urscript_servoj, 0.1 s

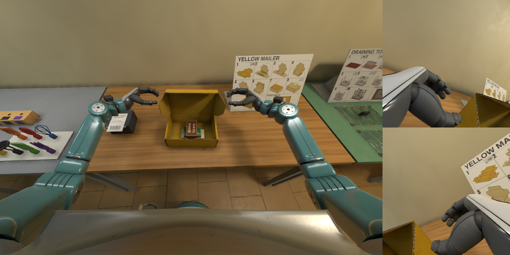R joints 26 29 -12 81 101 -46 12, 573 -182 192, 7 98 -21, 100 -7 1, 42, tips 15 18 124, 21 76 125, 4 76 125. L joints 28 25 -11 78 98 -49 11, 578 166 193, 4 -98 -21, -100 -4 -2, 42, tips 15 -18 125, 21 -75 125, 4 -75 125. Torso joints 347. Base. Head 0 55. Camera 127 0 593, 58 0 -82, 0 -100 0
servoj([0.4613, 0.5006, -0.2010, 1.4086, 1.7582, -0.8019, 0.2056]) # right
rq_move(142) # right
set_thumb([0.015, 0.018, 0.124]) # right
set_index([0.021, 0.076, 0.125]) # right
set_middle([0.004, 0.076, 0.125]) # right
servoj([0.4951, 0.4411, -0.1851, 1.3678, 1.7163, -0.8484, 0.1881]) # left
rq_move(144) # left
set_thumb([0.015, -0.018, 0.125]) # left
set_index([0.021, -0.075, 0.125]) # left
set_middle([0.004, -0.075, 0.125]) # left
set_torso([0.347])
set_base([0.000, 0.000, 0.0000])
set_head([-0.0012, 0.9560])

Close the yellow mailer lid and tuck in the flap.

servoj([0.4406, 0.4870, -0.2313, 1.4694, 1.7027, -0.7451, 0.2647]) # right
rq_move(143) # right
set_thumb([0.015, 0.019, 0.124]) # right
set_middle([0.004, 0.075, 0.126]) # right
servoj([0.4778, 0.4244, -0.2125, 1.4190, 1.6714, -0.8055, 0.2329]) # left
rq_move(145) # left
set_thumb([0.015, -0.018, 0.124]) # left
set_middle([0.004, -0.076, 0.125]) # left
set_base([0.000, 0.000, -0.0003])
